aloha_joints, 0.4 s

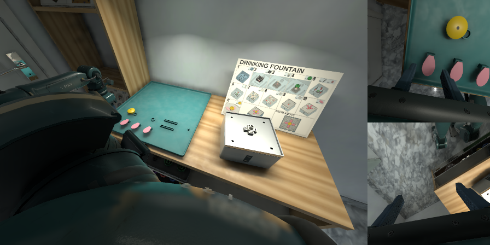R joints -4 118 34 124 -50 96 -134, 295 -294 320, 0 0 -100, 0 100 0, 110. L joints 101 119 -105 92 -96 85 -5, 178 657 62, 0 0 -100, 36 -93 0, 52. Torso joints 354. Base. Head 43 46. Camera 88 55 484, 51 48 -71, 69 -73 0
[1.758, 2.080, -1.831, 1.612, -1.667, 1.484, -0.087, 0.47, -0.065, 2.065, 0.600, 2.163, -0.873, 1.673, -2.340, 1.00, 0.354, 0.000, 0.000, 0.000, 0.757, 0.795]

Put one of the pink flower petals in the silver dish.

[1.783, 2.082, -1.939, 1.601, -1.684, 1.394, -0.083, 0.42, -0.065, 2.063, 0.599, 2.164, -0.875, 1.672, -2.340, 1.00, 0.355, 0.000, 0.000, 0.000, 0.757, 0.795]
